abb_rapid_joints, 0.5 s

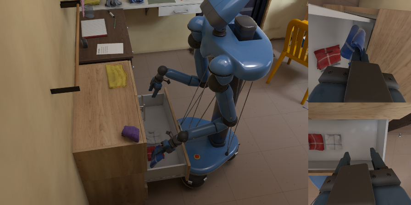R joints 16 -21 131 6 -91 -25, 364 -274 604, 34 0 -94, 17 -98 6, 64. L joints 2 -28 106 2 -28 87, 413 221 504, 76 0 -65, 65 0 76, 7. Torso joints 426. Base. Camera 643 1333 2124, -13 -70 -71, -98 17 1
T_ROB_R: MoveAbsJ [15.9,-21.0,131.3,5.6,-91.0,-25.5], vmax, fine, tool0;
T_ROB_R: g_MoveTo 63.5;
T_ROB_L: MoveAbsJ [1.5,-28.2,105.8,2.1,-27.9,86.9], vmax, fine, tool0;
T_ROB_L: g_MoveTo 7.3;
Set_torso [425.8];
Set_base [0.0,0.0,0.0];

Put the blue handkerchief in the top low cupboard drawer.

T_ROB_R: MoveAbsJ [15.9,-21.0,131.2,5.6,-91.0,-25.5], vmax, fine, tool0;
T_ROB_L: MoveAbsJ [1.3,-20.2,93.6,1.9,-25.4,87.1], vmax, fine, tool0;
T_ROB_L: g_MoveTo 3.3;
Set_base [0.1,-0.1,0.0];
